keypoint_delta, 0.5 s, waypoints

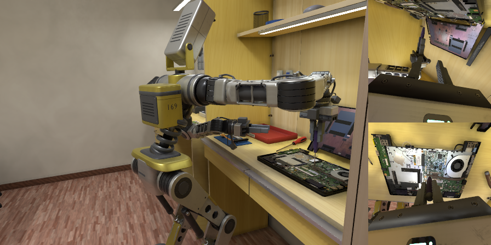R 468 272 838, 0 100 0, 58 0 -82, 13. L 322 259 952, 90 0 -43, 43 0 90, 36. Base. Camera 399, -1 22 98, 100 5 0

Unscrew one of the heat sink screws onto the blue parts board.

R500501500506500488494500512 L501500500
